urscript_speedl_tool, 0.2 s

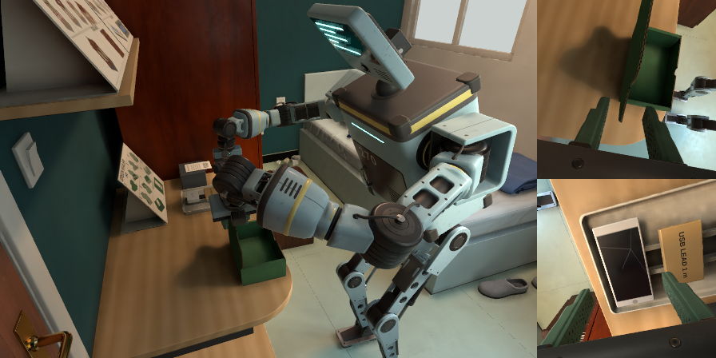R -181 660 1223, 1 100 0, -96 1 -28, 81. L -99 500 680, -11 87 48, 96 -3 27, 40. Base. Camera 1517, -1 49 87, 100 3 0

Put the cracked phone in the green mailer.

speedl(in_tool([0.014, -0.003, 0.143, -0.04, -0.05, -0.05]), a=5) # right
rq_move(67) # right
speedl(in_tool([-0.001, 0.000, 0.002, 0.00, 0.00, 0.00]), a=5) # left
rq_move(163) # left
set_base([0.000, 0.000, 0.00])
